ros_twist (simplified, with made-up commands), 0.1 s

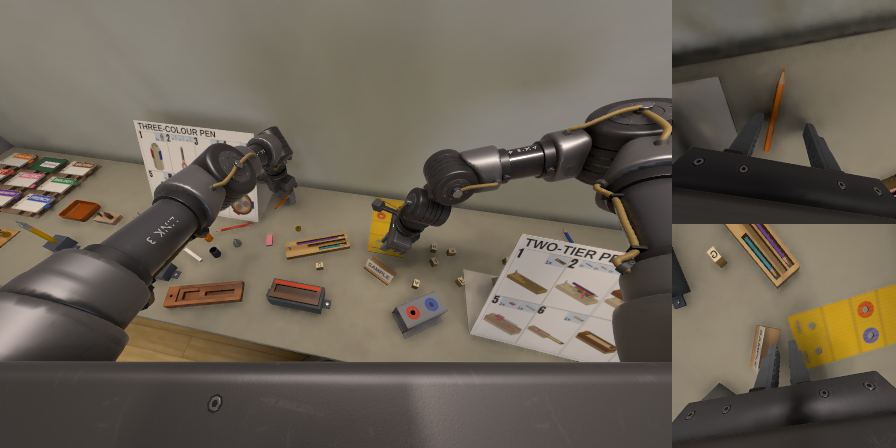R 460 -143 98, 15 23 -96, 96 -28 8, 14. L 709 190 26, 7 -5 -100, -54 -84 0, 56. Base. Head 0 54. Camera 124 0 659, 59 0 -81, 0 -100 0

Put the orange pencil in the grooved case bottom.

right_twist: {linear: {x: 0.000, y: 0.000, z: 0.000}, angular: {x: 0.00, y: 0.00, z: 0.00}}
right_gripper: {position: 0.014}
left_twist: {linear: {x: 0.002, y: 0.000, z: -0.029}, angular: {x: 0.00, y: -0.06, z: 0.00}}
left_gripper: {position: 0.016}
cmd_vel: {linear: {x: 0.000, y: 0.000}, angular: {z: 0.00}}
head: {pan: 0.00, tilt: 0.00}
